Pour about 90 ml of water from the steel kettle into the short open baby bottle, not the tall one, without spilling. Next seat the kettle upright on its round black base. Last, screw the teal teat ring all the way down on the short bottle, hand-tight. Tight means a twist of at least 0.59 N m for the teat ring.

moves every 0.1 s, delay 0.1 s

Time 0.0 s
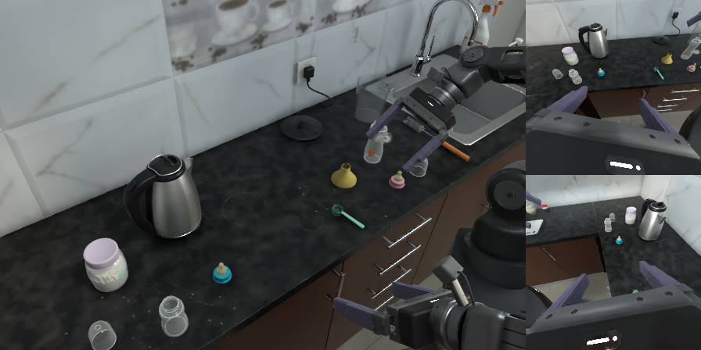C541 R574653445431564466446486583110e677588409 L547652350456563564589522540110e655602275

hold
R497500502500501500500
R493500504500502500460
R486500508499503500460
R479500513499505501460
R470501518499507501460
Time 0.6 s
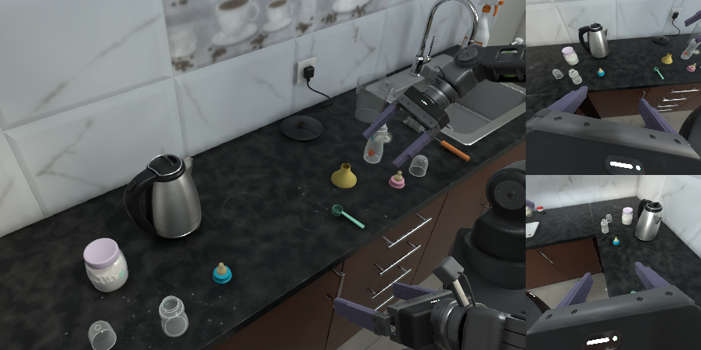C541 R568653449429563468450487585083e674586413 L547652350456563564589522540110e655602275

R462501522499509501463
R457502523498511502500
R455502522498512502500
R453503520499512502500
R452504517499512502500
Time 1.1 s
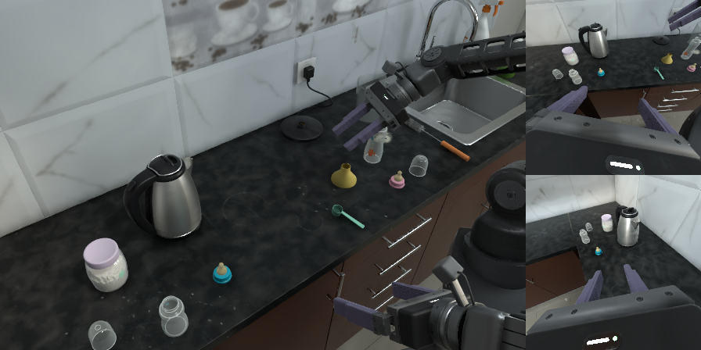C541 R544654460423561480467489594046e661582429 L547652350456563564589522540110e655602275

R452504514498512503500
R452505511499512503500
R451506507499512503500
R450506504499512504500
R453506500499511504500
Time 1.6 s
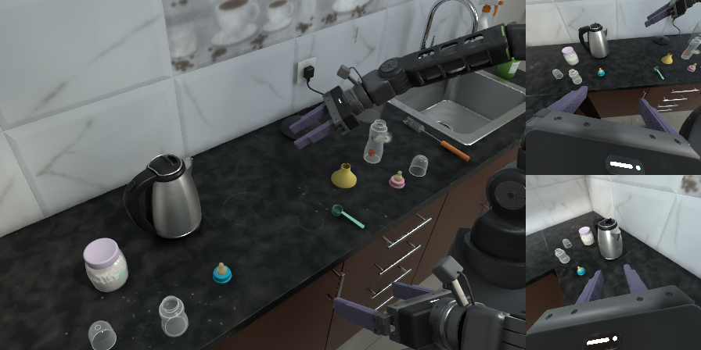C541 R517658465418557495488491599046e645583444 L547652350456563564589522540110e655602275

R457505496499510504500
R459505493500510504500
R456506488500511504500
R455506484500512505500e459514514
R456505479500512506500e456515509
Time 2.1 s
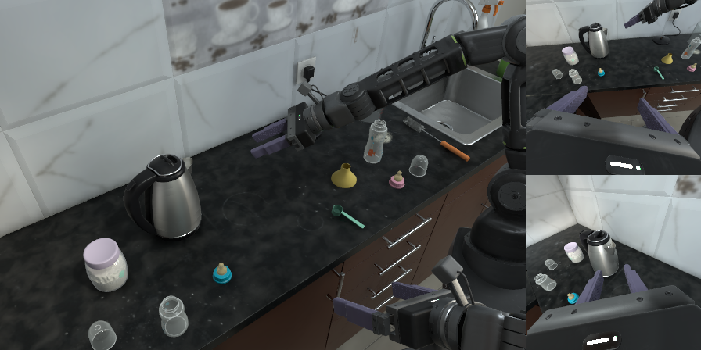C541 R493663461415552511509492599046e626589455 L547652350456563564589522540110e655602275

R459505474501511508500
R463506471501510508500
R467506467501510509500
R472505463501510510500
R476504459502509511500
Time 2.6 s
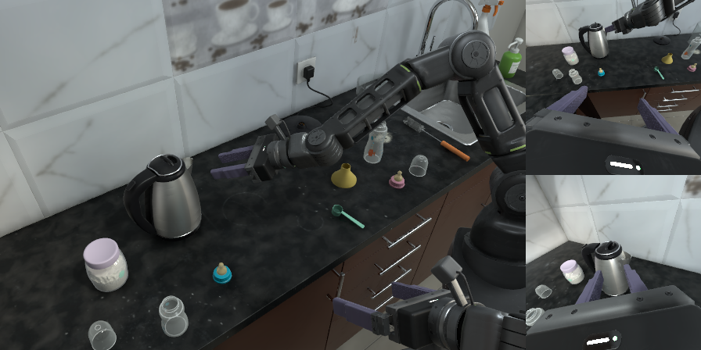C541 R473667444412539528528494596046e601600455 L546652350456563564589522540110e655602275

R481504456502508511500
R485504456502507511500
R488504458502507511500
R489505464502506511500
R486507474501504509500
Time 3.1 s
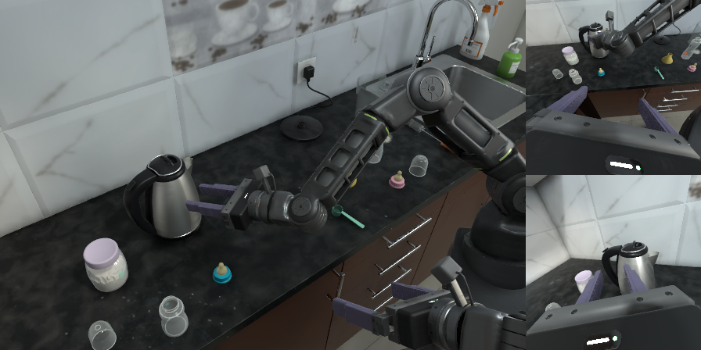C541 R464670421411520542542498591046e580614441 L546652350456563564589522540110e655602275

R481509487501502506500
R476512500501501504500
R473514508
R471515513
R472514515 L501499501
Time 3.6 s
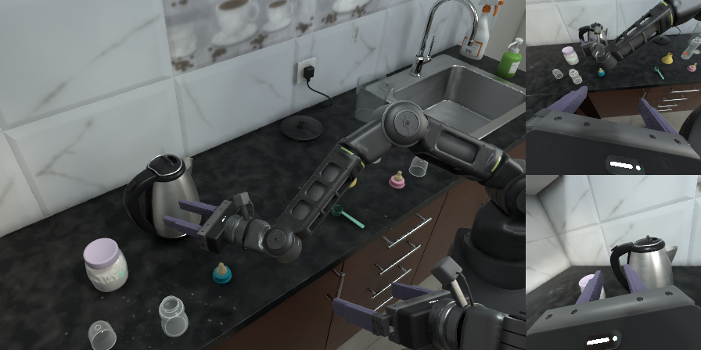C541 R450677420412514544545500589046e571628434 L546652350456563564589522540110e655602275

R477512514
R482509511
R488506508
R494503505
R498500503
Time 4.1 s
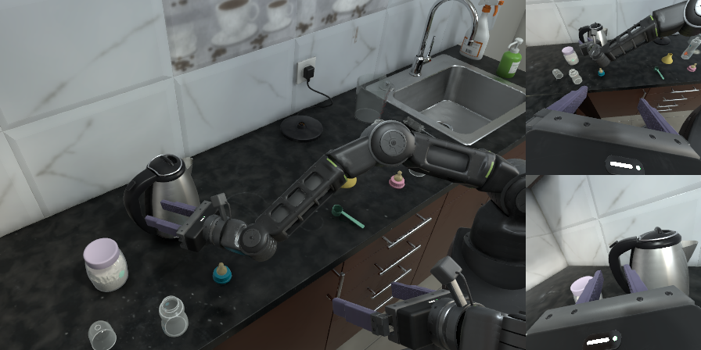C541 R440682425411514544544500590046e568636432 L546652350456563564589522540110e655602275

hold
R501500501
hold
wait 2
R502498501
hold
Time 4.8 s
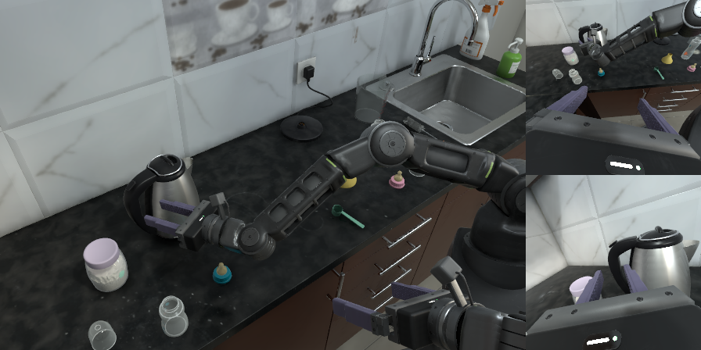C541 R440682425411514544544500590046e568636432 L546652350456563564589522540110e655602275

hold
R499499502
R496500503
R492501506
R488501508
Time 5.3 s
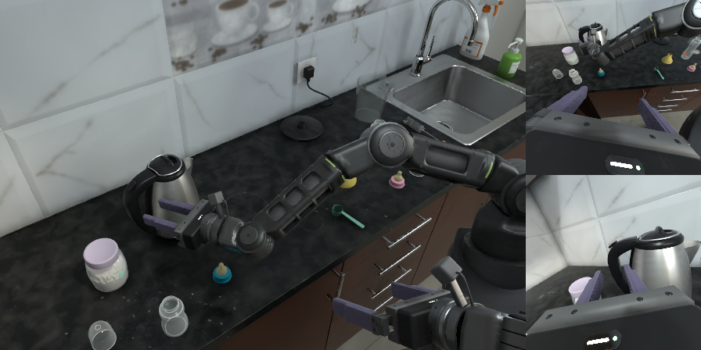C541 R438683427411514544544500590046e568638432 L546652350456563564589522540110e655602275

R486501509500499501500
R485502509
R485501510
R487501508
R488501507
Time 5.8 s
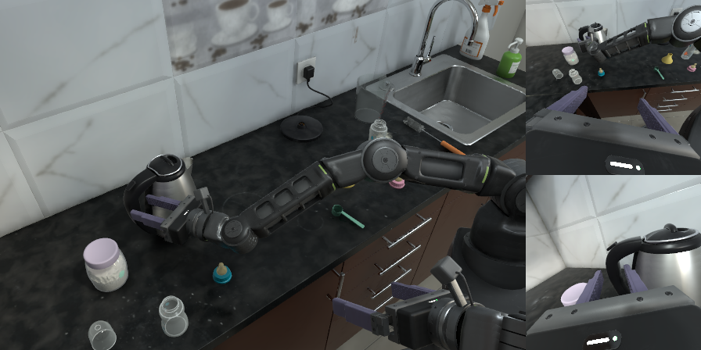C541 R429684432411514543544500590046e566646428 L546652350456563564589522540110e655602275

R488501506
R489500505
R492500505
R495500504
R498500502
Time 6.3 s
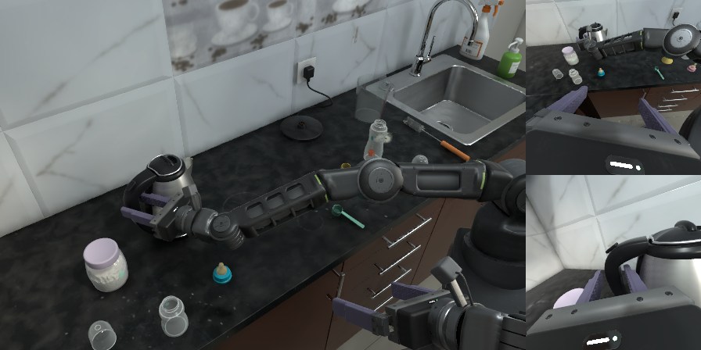C541 R423685434411514543543500590046e565655423 L546652350456563564589522540110e655602275

R500499501
R501499501
hold
R501499501500500500460
R501499501500500500460
R502499500500500500460
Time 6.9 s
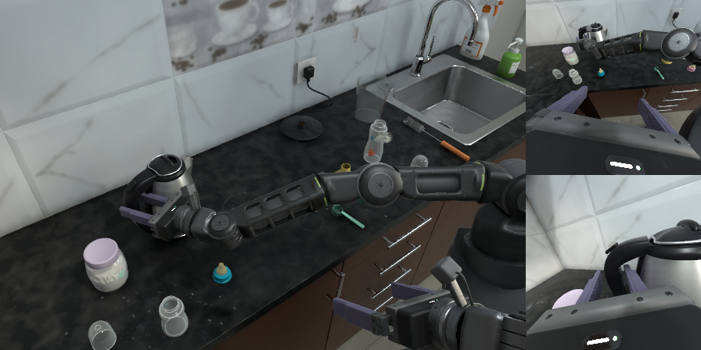C541 R423685435411514543543500590046e564656422 L546652350456563564589522540110e655602275

R502499500500500500460
R501499500500500500465
hold
hold
hold
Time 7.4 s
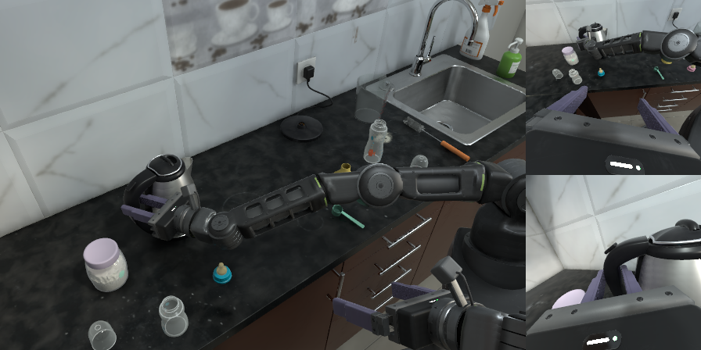C541 R423685435411514543544501590035e564656422 L546652350456563564589522540110e655602275

hold
hold
R502499499501498500500
R503499498
R503498500501498500500 Le502494508
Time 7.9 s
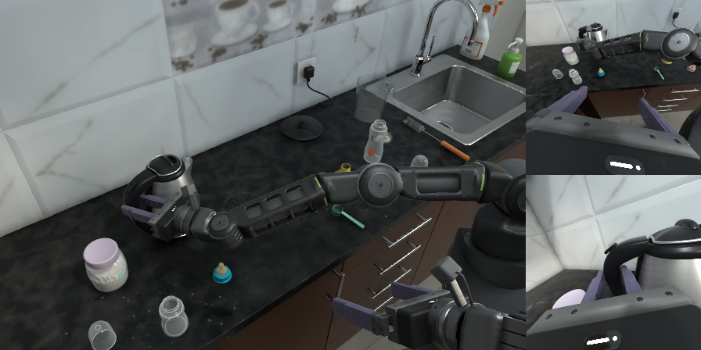C541 R423685434410514542543501591035e565654423 L546652350456563564589522540110e655602275

R502498500501499499500 Le505489517
Le505487520
Le504488520
Le503488521
Le503488521
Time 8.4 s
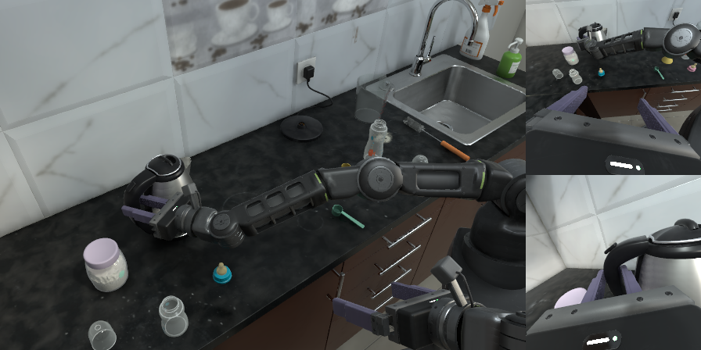C541 R423685434410514541542501591035e565654424 L546652350456563564589522540110e657596285

Le502489521
Le502490521
R502498500501499500500 L499499501500499500474e499491517
R505498498501496500500 L493499501500498501500e494493509
R508498496501493500500 L483500500500495501500
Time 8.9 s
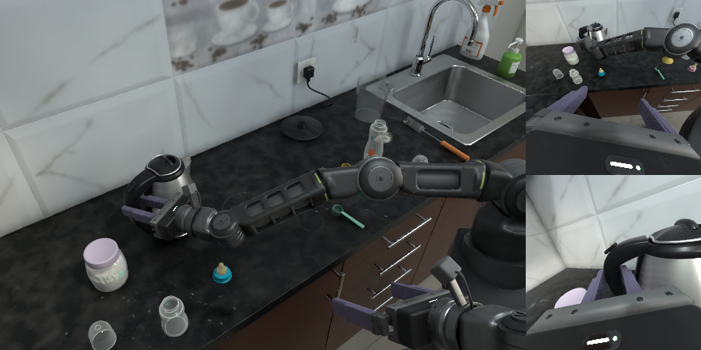C541 R424685434410514540541501591035e565651426 L545652350455563563589522541110e657591295

R511498495502492500500 L471500500499491501500
R512498494502491500500 L461500501499489502500
R513498495502490500500 L454500501499487503500
R514498495502490500500 L450502502500486504500
R515498496502489500500 L449503504500486505500
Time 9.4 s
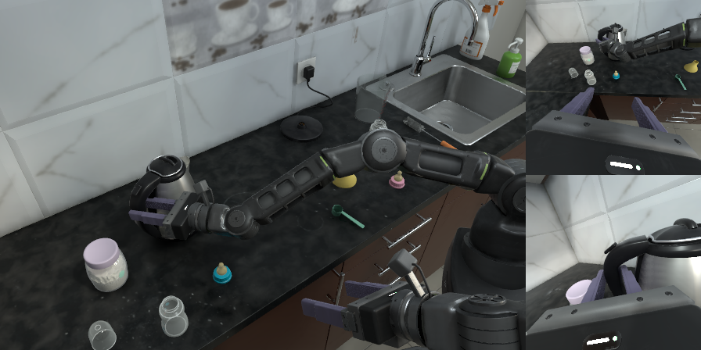C541 R429685430404514524525501597035e569640439 L525653351442562553579525556084e641585297

R515498497502489500500 L450505505501487505500
R515498498502490500500 L451507508502488505500
R514498498501491501500 L455509509503489505500
R512498500501492501500 L463509510503491505500
R511498500502493500500 L469508510503492505500
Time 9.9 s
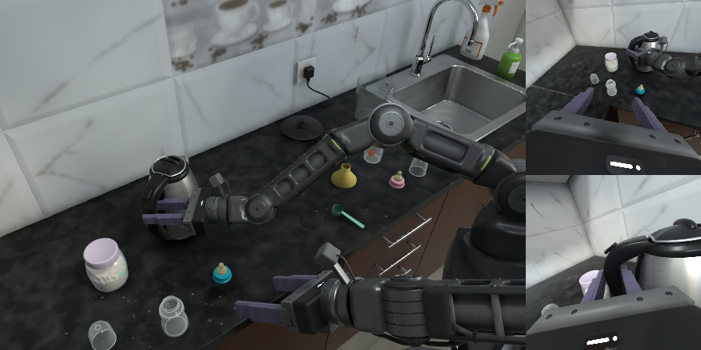C541 R436685427401514506506502600035e574635451 L498658354428556541563528573084e617584298

R512498501502493500500e507494511 L469510511504492505500
R513498501502492500500 L464516513506492505500e451517496
R514498502502491500500 L461522517508492506500
R513498502502491501500 L463526519509491506500
R512498503502492501500 L467528520510492506500
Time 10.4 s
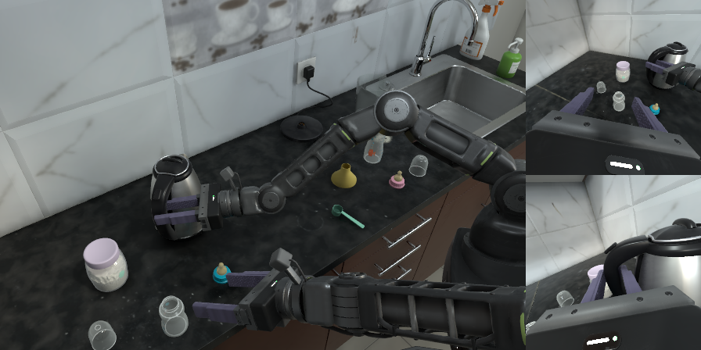C541 R443685426402515490490502600034e579633460 L478668362418546535549524584084e590594297

R511498503502493501500 L471531519510493505500
R510498503502495501500 L476532517511493505500
R507498503502497501500 L481532516512493505500
R504498503502498501500e503507508 L486531513511494504500
R502498502e501507505 L490527511510495504500
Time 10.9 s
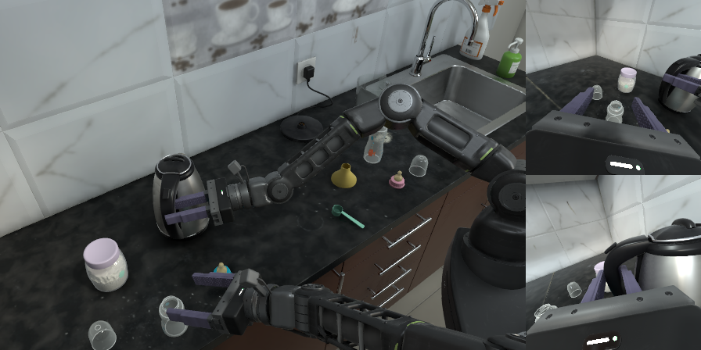C541 R447685427403515480480501598034e583635466 L463686371411533530535509593084e567616297

Re500503501 L493522509508496503500
L496515506505497502500
L499507503503499501500
L501502502502500501500
hold
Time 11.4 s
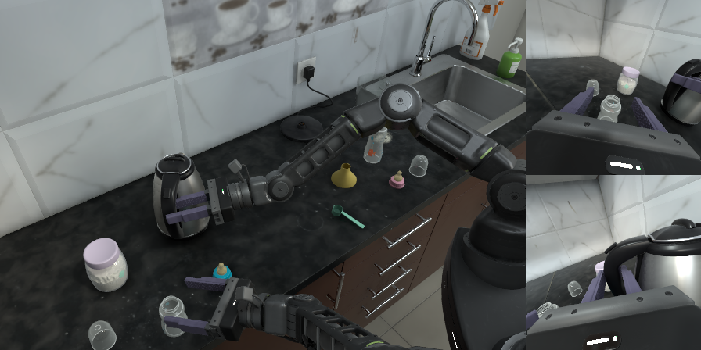C541 R447685427403515480480501598034e583635467 L460695374408526529530500596084e561627298

hold
hold
hold
hold
L501498499
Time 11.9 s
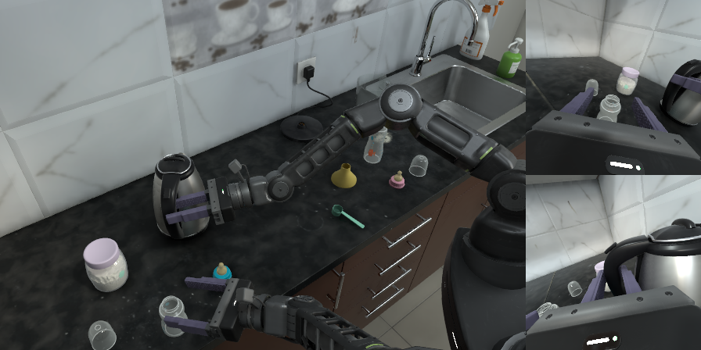C541 R447685427403515480480501598034e583635467 L460695375408526529530500595084e561627298

hold
hold
R501498501501500501510
R501498501501500501509
hold
hold
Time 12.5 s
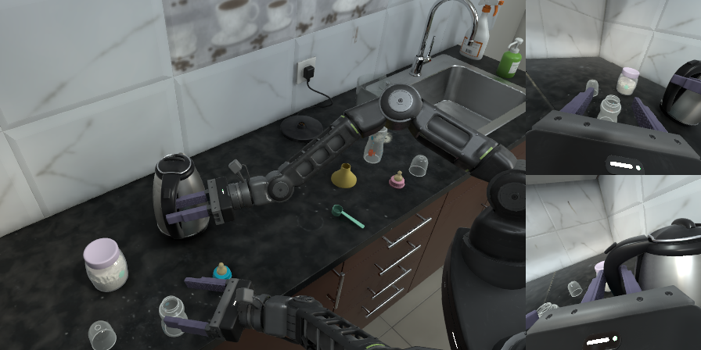C541 R447685427403514480480501598039e583635467 L460695374408526529530500595084e561627298

hold
R501500499501500499500 L500502500
R500500499501501497500 L499506501
R499500499502503495500 L496512502
R499502500502504492500 L493518502500500500490
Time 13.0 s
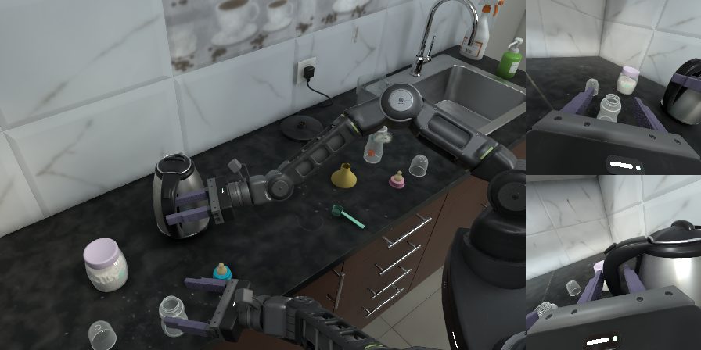C541 R447685427403517481481500598043e583632464 L459697375408526529530500596084e559630298

R498503500502505488500 L492522503
R498504501503506486500 L491522503
R499504500502507485500 L491519503
R500505500502507485500 L491515503
R499504501502507485500 L492511502
